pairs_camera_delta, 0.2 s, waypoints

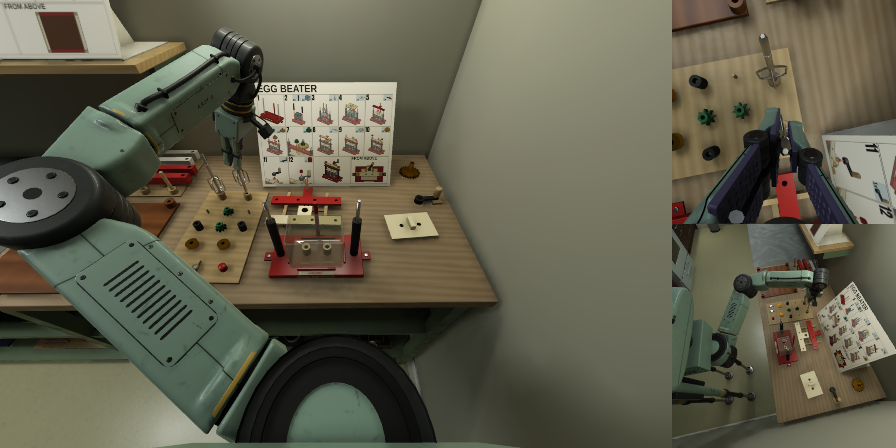R -271 -171 597, -37 56 74, 21 -73 65, 7. Base. Head 0 48. Camera 475, 0 -67 -74

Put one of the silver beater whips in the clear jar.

position x=+5 y=-12 z=-22 rotation rx=+0.0 ry=+1.3 rz=+1.5 grip=-7 | base forward=+0 left=+0 turn_left=+0.0 | head pan=+0.1 tilt=+0.0
